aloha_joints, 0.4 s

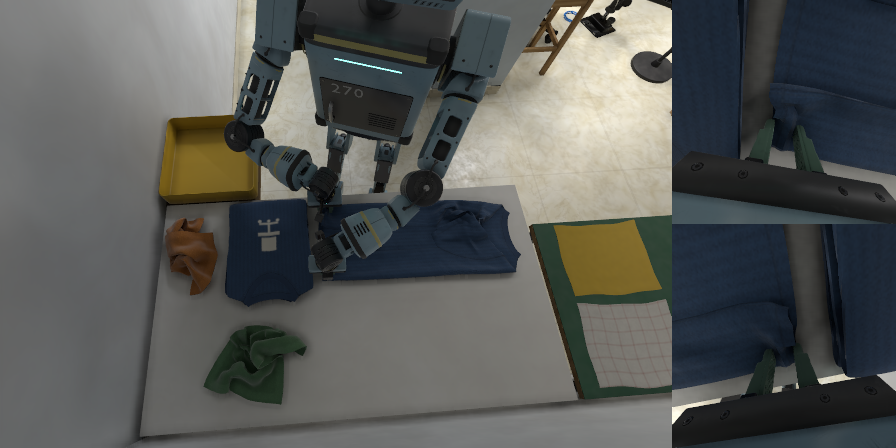R joints 49 22 -73 107 44 -97 57, 320 -58 37, 0 0 -100, 31 -95 0, 26. L joints 73 -2 -83 44 -114 76 -115, 531 9 37, 0 -1 -100, -31 95 -1, 27. Torso joints 509. Base. Camera 756 90 1114, -34 -9 -94, -26 96 1
[1.278, -0.038, -1.450, 0.765, -1.985, 1.329, -2.005, 0.24, 0.855, 0.384, -1.280, 1.866, 0.776, -1.689, 0.990, 0.23, 0.509, 0.000, 0.000, 0.000]

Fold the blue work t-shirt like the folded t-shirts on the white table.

[1.274, -0.018, -1.452, 0.792, -1.987, 1.328, -1.997, 0.15, 0.853, 0.377, -1.283, 1.862, 0.770, -1.688, 0.994, 0.14, 0.509, 0.000, 0.000, 0.000]
